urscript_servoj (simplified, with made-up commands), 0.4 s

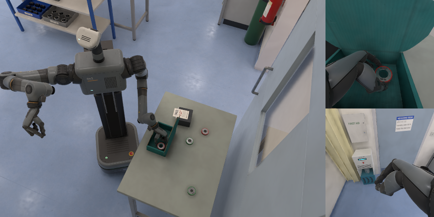R joints 4 94 30 139 71 -87 119, 500 -306 578, 52 36 -77, 56 -83 -1, 0, tips 15 37 123, 24 48 124, 6 44 69, -13 41 61. L joints -35 13 -15 107 -41 -46 126, 390 335 23, 56 -18 -81, -19 -98 8, 30, tips 17 -15 124, 26 -78 125, 6 -45 64, -14 -43 56. Torso joints 829. Base. Camera 1178 103 1712, -54 15 -83, 20 98 5
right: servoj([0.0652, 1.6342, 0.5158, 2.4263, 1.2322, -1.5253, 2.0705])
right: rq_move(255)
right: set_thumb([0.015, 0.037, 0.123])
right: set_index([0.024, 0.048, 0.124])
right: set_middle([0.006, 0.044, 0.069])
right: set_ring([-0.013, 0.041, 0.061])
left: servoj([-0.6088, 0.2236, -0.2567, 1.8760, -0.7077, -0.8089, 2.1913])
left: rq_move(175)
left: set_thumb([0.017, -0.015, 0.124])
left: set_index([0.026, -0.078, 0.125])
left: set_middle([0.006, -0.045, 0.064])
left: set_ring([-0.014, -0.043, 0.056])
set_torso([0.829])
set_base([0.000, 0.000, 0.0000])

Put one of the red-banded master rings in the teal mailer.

right: servoj([0.0648, 1.6374, 0.5117, 2.4267, 1.2307, -1.5218, 2.0734])
right: set_thumb([0.016, 0.040, 0.122])
right: set_index([0.024, 0.049, 0.123])
left: servoj([-0.5941, 0.2502, -0.2708, 1.8370, -0.7194, -0.7994, 2.2442])
left: rq_move(215)
left: set_thumb([0.022, -0.042, 0.118])
left: set_index([0.024, -0.053, 0.119])
left: set_ring([-0.013, -0.043, 0.056])
set_base([0.000, 0.000, 0.0004])
